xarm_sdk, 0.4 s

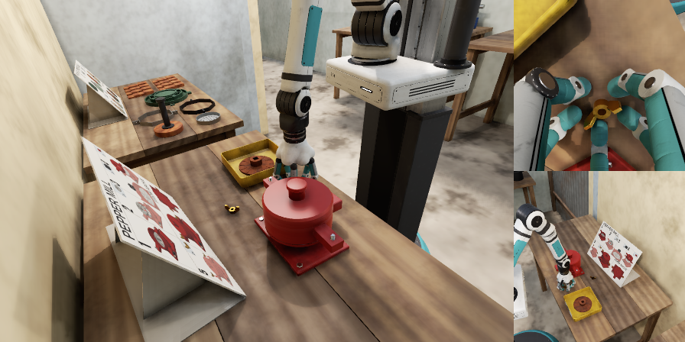R 407 177 15, 0 0 -100, -13 99 0, 38, tips 0 -27 147, 25 -8 146, 16 22 146, -16 22 146, -25 -8 146. Camera 675 816 517, -20 -82 -54, -95 30 -10
arm.set_servo_cartesian([406.8, 177.2, 14.7, -179.9, 0.0, -172.6])
arm.set_gripper_position(203)
arm.move_thumb(0.0, -26.9, 146.7)
arm.move_index(25.2, -8.3, 146.0)
arm.move_middle(15.6, 22.0, 146.5)
arm.move_ring(-15.7, 21.7, 146.3)
arm.move_little(-25.4, -8.2, 146.2)

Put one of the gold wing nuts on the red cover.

arm.set_servo_cartesian([406.5, 176.9, 13.7, -179.9, 0.0, -172.7])
arm.set_gripper_position(153)
arm.move_thumb(0.0, -21.8, 146.5)
arm.move_index(21.7, -7.3, 146.1)
arm.move_middle(14.0, 18.5, 146.4)
arm.move_ring(-12.7, 17.7, 146.3)
arm.move_little(-21.4, -7.2, 146.2)
